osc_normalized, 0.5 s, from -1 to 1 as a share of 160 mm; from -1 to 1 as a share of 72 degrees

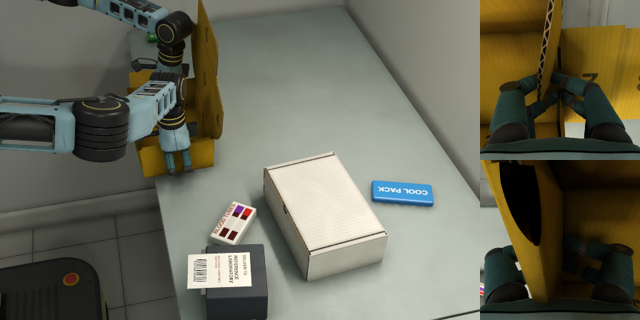R 473 -52 2, 1 -9 -100, 0 100 -9, 7, tips 19 -13 107, 19 9 105, -19 10 105, -19 -13 108. L 474 184 15, -20 1 -98, 5 100 0, 0, tips 18 -8 122, 19 -20 130, -19 -7 124, -19 7 124. Base. Camera 386 -1104 1003, 16 72 -68, 97 -22 -1

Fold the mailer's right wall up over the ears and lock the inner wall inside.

[-0.001, -0.004, -0.017, 0.000, 0.000, 0.000, 0.88, 0.000, -0.004, 0.007, 0.000, 0.007, 0.004, 0.000, 0.006, 0.002, 0.000, -0.007, 0.003, -0.001, 0.002, 0.000, 0.000, 0.000, 0.000, 1.00, 0.000, 0.000, 0.000, 0.000, 0.000, 0.000, 0.000, 0.000, 0.000, 0.000, 0.000, 0.000, 0.000, 0.000, 0.000]
